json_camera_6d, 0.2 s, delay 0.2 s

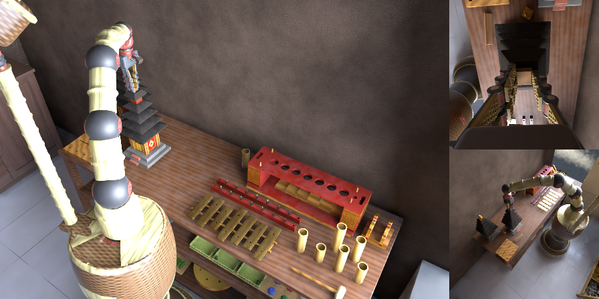R -437 -305 1824, 2 74 67, 56 -56 60, 25. Base. Camera 1422, -2 -74 -67
{"arm": {"position": [-0.437, -0.305, 1.824], "rotation": [-0.825, -0.370, 0.427, 0.564, -0.562, 0.604], "gripper": 0.025}, "base": [0.000, 0.000, 0.000]}

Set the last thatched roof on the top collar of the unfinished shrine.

{"arm": {"position": [-0.438, -0.300, 1.828], "rotation": [-0.825, -0.370, 0.427, 0.565, -0.562, 0.604], "gripper": 0.017}, "base": [0.000, 0.000, 0.000]}
